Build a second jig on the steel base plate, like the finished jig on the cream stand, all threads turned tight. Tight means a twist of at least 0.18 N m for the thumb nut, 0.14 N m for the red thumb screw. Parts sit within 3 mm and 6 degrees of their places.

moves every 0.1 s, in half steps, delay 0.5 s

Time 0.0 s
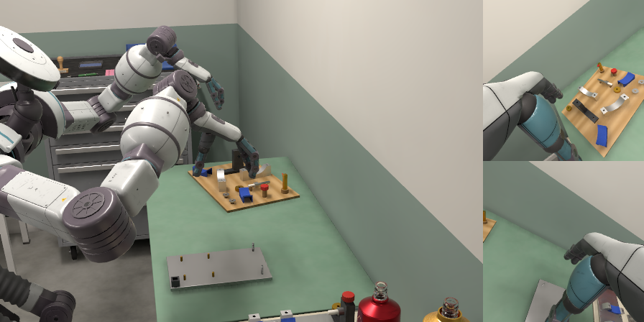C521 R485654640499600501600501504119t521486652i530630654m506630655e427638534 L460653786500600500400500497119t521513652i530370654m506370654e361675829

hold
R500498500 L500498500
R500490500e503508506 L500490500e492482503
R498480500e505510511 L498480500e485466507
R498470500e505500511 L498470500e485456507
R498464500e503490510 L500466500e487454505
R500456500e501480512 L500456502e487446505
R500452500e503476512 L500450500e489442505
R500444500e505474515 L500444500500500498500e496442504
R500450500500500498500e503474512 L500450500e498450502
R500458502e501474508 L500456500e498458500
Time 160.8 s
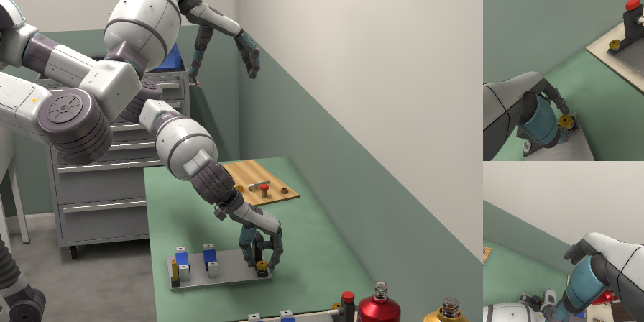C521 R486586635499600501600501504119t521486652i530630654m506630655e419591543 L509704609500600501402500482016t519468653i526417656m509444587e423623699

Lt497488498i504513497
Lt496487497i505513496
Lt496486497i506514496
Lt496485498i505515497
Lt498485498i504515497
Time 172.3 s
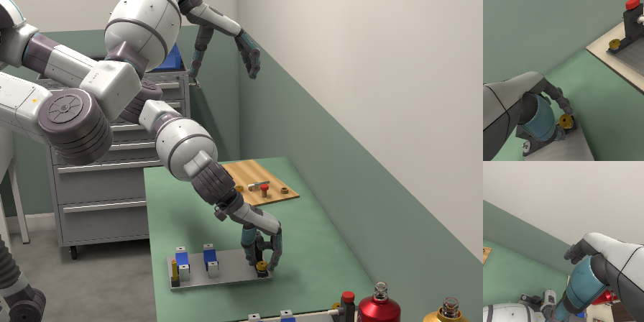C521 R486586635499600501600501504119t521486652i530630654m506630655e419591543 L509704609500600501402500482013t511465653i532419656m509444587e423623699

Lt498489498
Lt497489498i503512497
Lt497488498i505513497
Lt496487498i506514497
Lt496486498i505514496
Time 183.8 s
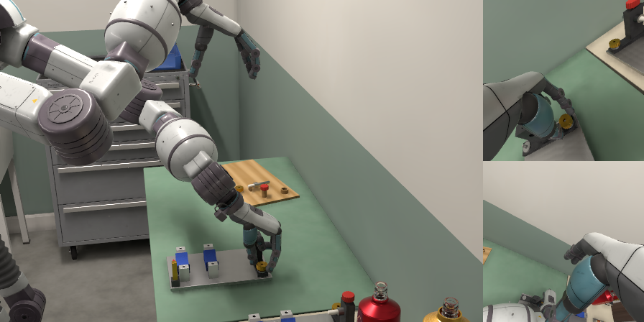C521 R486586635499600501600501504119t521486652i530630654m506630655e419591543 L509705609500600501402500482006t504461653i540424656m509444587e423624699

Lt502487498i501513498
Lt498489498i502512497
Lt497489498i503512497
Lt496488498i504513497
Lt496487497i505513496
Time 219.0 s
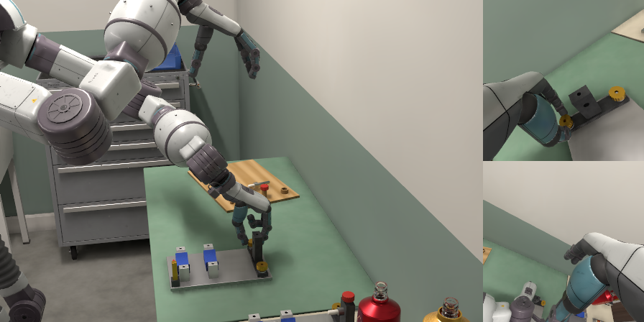C521 R486586635499600501600501504119t521486652i530630654m506630655e419591543 L504704638500600501402501482009t516463653i527423655m509445588e418631731

Lt496498500i503503500
Lt495501500i504499500
Lt496502500i504498500
Lt501505500i499495500
Lt509509500i492492500
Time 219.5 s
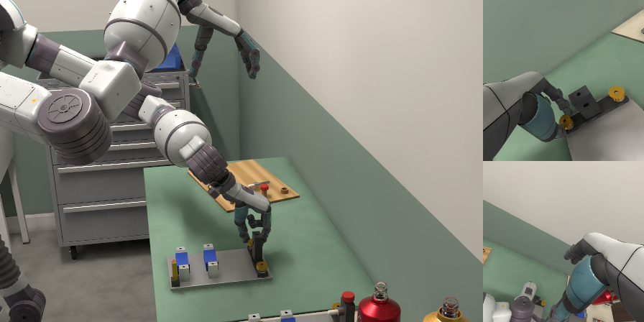C521 R486586635499600501600501504119t521486652i530630654m506630655e419591543 L504704638500600501402500482000t507456653i538428655m509445588e418631731

Lt515510500i485491500
Lt515508500i485493500
Lt510501499i490500499
Lt505493498i496508498
Lt503487498i500513498
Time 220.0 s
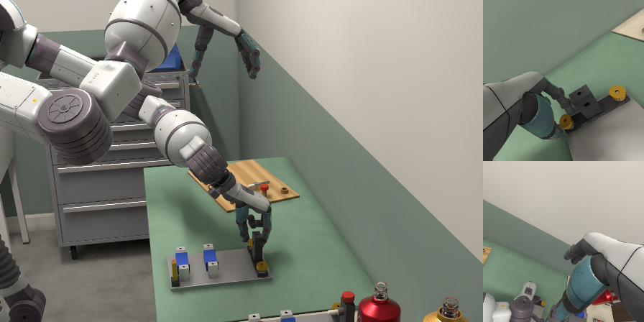C521 R486586635499600501600501504119t521486652i530630654m506630655e419591543 L504704639500600501402500482006t506461654i538423655m509445588e418631731

Lt500487498i502513498
Lt499488498
Lt498488497i504511497
Lt497487497i505512496
Lt496486497i505513496
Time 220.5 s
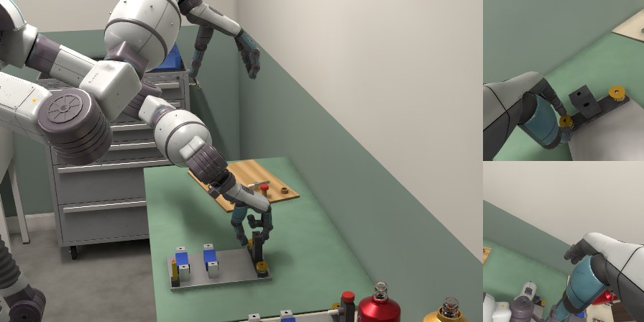C521 R486586635499600501600501504119t521486652i530630654m506630655e419591543 L504704638500600501402500482011t520465653i523421655m509445588e418631731

Lt497485498i505513497
Lt498484498i504514497
Lt499484499i503514497
Lt501485499i501514497
Lt496496500i503504500
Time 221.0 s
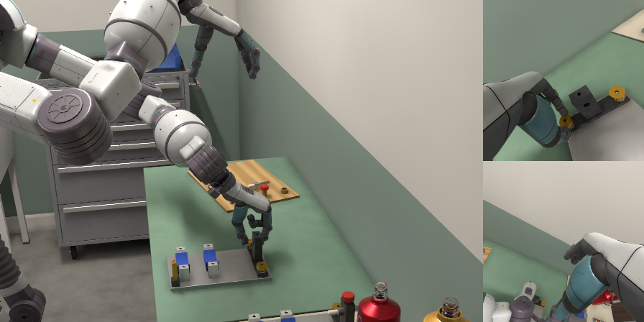C521 R486586635499600501600501504119t521486652i530630654m506630655e419591543 L504704638500600501402500482008t515463653i529423655m509445588e418631731

Lt495500500i503501500
Lt495502499i504499499
Lt498504499i501497499
Lt505508500i495493500
Lt513510500i488490500
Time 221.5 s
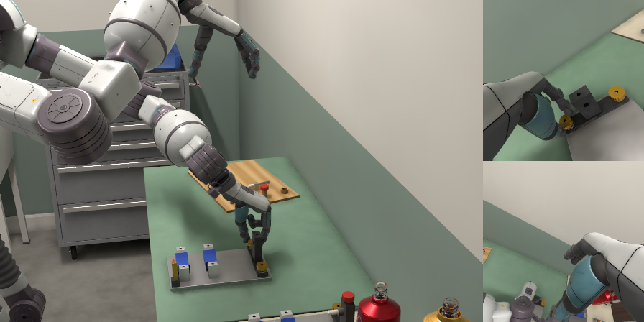C521 R486586635499600501600501504119t521486652i530630654m506630655e419591543 L504704638500600501402500482000t506456654i539428656m509445588e418631731

Lt517509500i485492500
Lt513503500i488497500
Lt508496499i494505499
Lt504489498i499511498
Lt502486498i501513498
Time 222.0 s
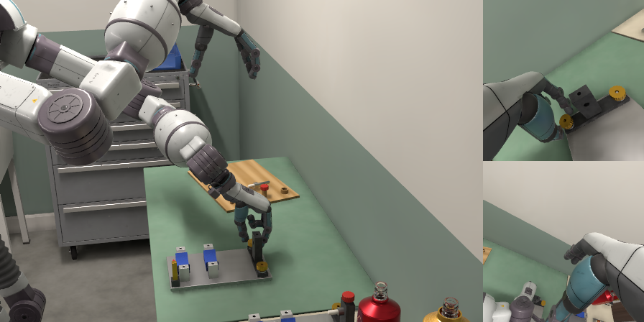C521 R486586635499600501600501504119t521486652i530630654m506630655e419591543 L504704639500600501402500482010t508464653i535421655m509445588e418631731

Lt499488498i502512498
Lt498488497
Lt497487497i504512496
Lt496486497i505512496
L500502500t496485498i506513497
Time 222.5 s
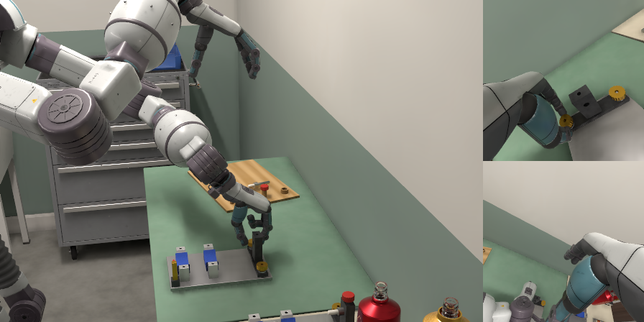C521 R486586635499600501600501504119t521486652i530630654m506630655e419591543 L504704639500600501402500482011t521465653i524422655m509445588e418631731

Lt497484498i505514497
Lt499484498i504514497
Lt500485498i501514496
Lt502486498i499514496
Lt496499500i503502500
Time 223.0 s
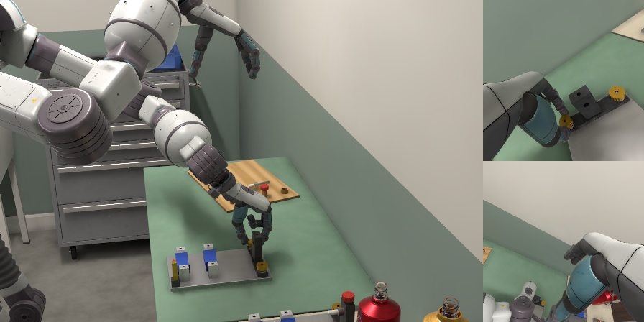C521 R486586635499600501600501504119t521486652i530630654m506630655e419591543 L504704638500600501402500482008t514463653i529423655m509445588e418631731

Lt495501500i505499500
Lt496503500i503497500
Lt502506500i498494500
Lt510509500i490491500
Lt516510500i485491500
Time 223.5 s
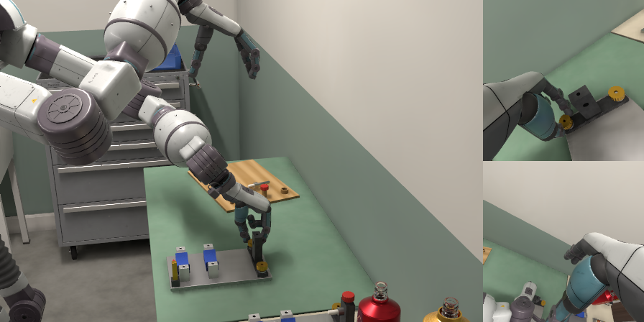C521 R486586635499600501600501504119t521486652i530630654m506630655e419591543 L504704638500600501402500482000t505456653i539429655m509445588e418631731

Lt515506500i486495500
Lt510499499i492502499
Lt505491498i497509498
Lt502487498i500513498
Lt499487498i501512498
